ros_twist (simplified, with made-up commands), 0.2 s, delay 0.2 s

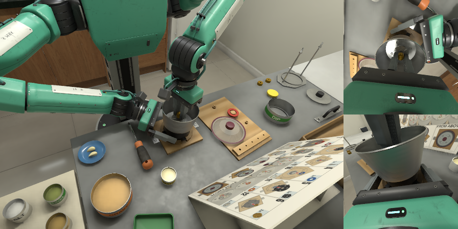R 559 0 39, 63 73 -26, 76 -65 -1, 110. L 560 6 103, 0 0 -100, -95 -30 0, 17. Base. Camera 906 -230 550, -58 35 -74, 46 89 6

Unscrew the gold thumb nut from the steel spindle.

right_twist: {linear: {x: 0.000, y: 0.000, z: 0.000}, angular: {x: 0.00, y: 0.00, z: 0.00}}
right_gripper: {position: 0.110}
left_twist: {linear: {x: 0.000, y: 0.000, z: -0.013}, angular: {x: 0.00, y: 0.00, z: 0.00}}
left_gripper: {position: 0.000}
cmd_vel: {linear: {x: 0.000, y: 0.000}, angular: {z: 0.00}}
